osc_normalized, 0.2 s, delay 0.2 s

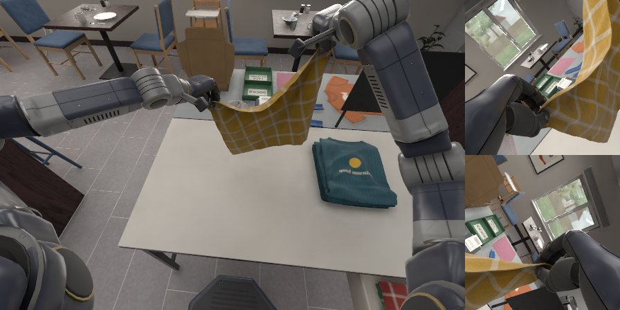R 657 -182 1352, 48 -31 -82, 87 30 39, 0, tips 16 46 122, 22 56 125, 4 54 124, -13 51 121, -28 53 109. L 614 115 1189, 32 -17 -93, -83 42 -36, 0, tips 17 -47 121, 22 -59 125, 4 -55 123, -12 -53 121, -28 -55 109. Base. Head 5 52. Camera 110 7 1583, 61 5 -79, 9 -100 0

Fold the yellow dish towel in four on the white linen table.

[-0.013, 0.020, -0.112, 0.144, 0.052, 0.037, 1.00, 0.000, 0.000, 0.000, 0.000, 0.000, 0.000, 0.000, 0.000, 0.000, 0.000, 0.000, 0.000, 0.000, 0.000, 0.000, -0.026, 0.112, 0.097, -0.001, -0.011, 0.171, 1.00, 0.000, 0.000, 0.000, 0.000, 0.000, 0.000, 0.000, 0.000, 0.000, 0.000, 0.000, 0.000, 0.000, 0.000, 0.000, 0.000, 0.000, 0.000, 0.000, 0.000]
